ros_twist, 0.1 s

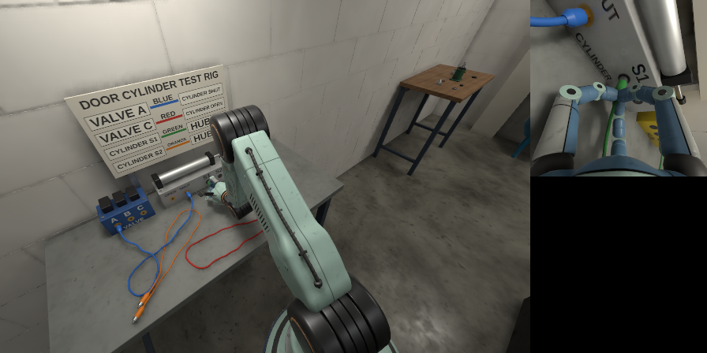R 591 -249 43, 90 -24 -35, -6 -88 47, 0, tips 0 -9 132, 5 3 131, -8 5 133. Base. Camera 17 144 703, 44 -59 -68, -80 -59 0

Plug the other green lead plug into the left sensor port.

twist: {linear: {x: 0.014, y: -0.004, z: -0.001}, angular: {x: 0.00, y: 0.00, z: 0.00}}
gripper: {position: 0.000}
thumb: {thumb_x: 0.000, thumb_y: 0.000, thumb_z: 0.000}
index: {index_x: 0.000, index_y: 0.000, index_z: 0.000}
middle: {middle_x: 0.000, middle_y: 0.000, middle_z: 0.000}
cmd_vel: {linear: {x: 0.000, y: 0.000}, angular: {z: 0.00}}
